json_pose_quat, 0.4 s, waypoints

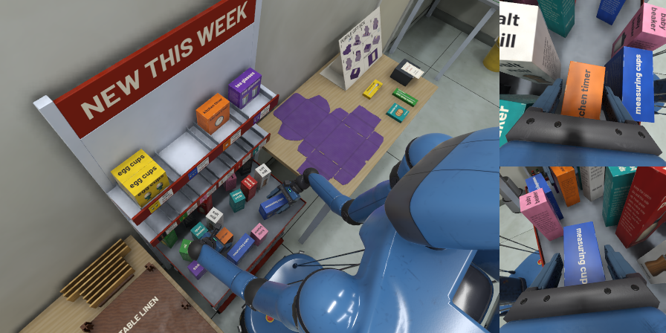R 411 -183 758, 25 75 -62, 95 -31 0, 79. L 476 110 759, -1 -58 -82, -100 1 0, 74. Base. Camera 191 387 2160, 28 -40 -87, -74 -67 7
{"right": {"position": [0.411, -0.183, 0.758], "rotation": [0.257, -0.728, -0.527, -0.354], "gripper": 0.079}, "left": {"position": [0.476, 0.110, 0.759], "rotation": [0.216, 0.670, -0.679, 0.211], "gripper": 0.074}, "base": [0.000, 0.000, 0.000]}

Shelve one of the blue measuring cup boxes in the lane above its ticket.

{"right": {"position": [0.412, -0.182, 0.756], "rotation": [0.257, -0.729, -0.528, -0.352], "gripper": 0.057}, "left": {"rotation": [0.211, 0.673, -0.676, 0.214], "gripper": 0.058}, "base": [0.000, 0.001, 0.000]}
